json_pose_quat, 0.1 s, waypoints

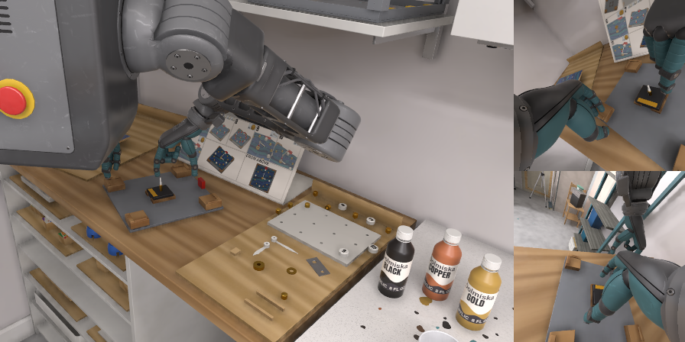R 425 -141 1006, -3 -1 -100, -17 99 0, 54, tips 15 -1 125, 15 92 126, 7 44 74, -10 40 66. L 433 28 995, 0 0 -100, -100 -5 0, 30, tips 15 -24 124, 24 -69 125, 6 -69 125, -10 -40 66. Base. Camera -572 -344 1522, 89 0 -45, 3 -100 6
{"right": {"position": [0.425, -0.141, 1.006], "rotation": [0.013, 0.083, -0.996, 0.002], "gripper": 0.054, "thumb": [0.015, -0.001, 0.125], "index": [0.015, 0.092, 0.126], "middle": [0.007, 0.044, 0.074], "ring": [-0.010, 0.040, 0.066]}, "left": {"position": [0.433, 0.028, 0.995], "rotation": [0.001, -0.724, 0.690, 0.001], "gripper": 0.030, "thumb": [0.015, -0.024, 0.124], "index": [0.024, -0.069, 0.125], "middle": [0.006, -0.069, 0.125], "ring": [-0.010, -0.040, 0.066]}, "base": [0.000, 0.000, 0.000]}

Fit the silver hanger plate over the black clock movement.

{"right": {"position": [0.405, -0.162, 1.006], "rotation": [0.013, -0.008, -1.000, 0.001], "gripper": 0.046, "thumb": [0.015, 0.005, 0.122], "index": [0.015, 0.084, 0.115], "ring": [-0.010, 0.040, 0.065]}, "left": {"position": [0.432, 0.029, 0.995], "rotation": [0.002, -0.721, 0.693, 0.001], "gripper": 0.029, "ring": [-0.010, -0.039, 0.066]}}
